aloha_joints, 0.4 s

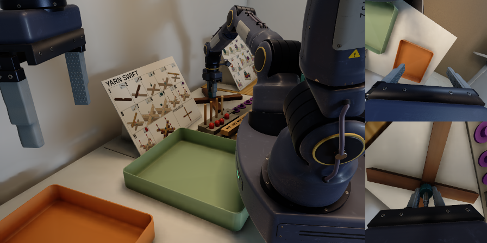R joints 72 58 4 44 -11 60 -102, 262 -765 43, 1 0 -100, -58 82 0, 31. L joints 3 8 0 87 -20 84 -1, 419 324 404, 0 0 -100, 0 100 0, 110. Torso joints 594. Base. Camera 226 628 540, 12 -90 -42, -99 -12 -3
[0.056, 0.141, 0.004, 1.515, -0.351, 1.473, -0.019, 1.00, 1.254, 1.008, 0.076, 0.760, -0.199, 1.053, -1.773, 0.28, 0.594, 0.000, 0.000, 0.000]

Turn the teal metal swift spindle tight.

[0.056, 0.141, 0.005, 1.514, -0.352, 1.475, -0.019, 1.00, 1.197, 1.007, -0.078, 0.772, -0.050, 1.031, -0.942, 0.00, 0.594, 0.000, 0.000, 0.000]
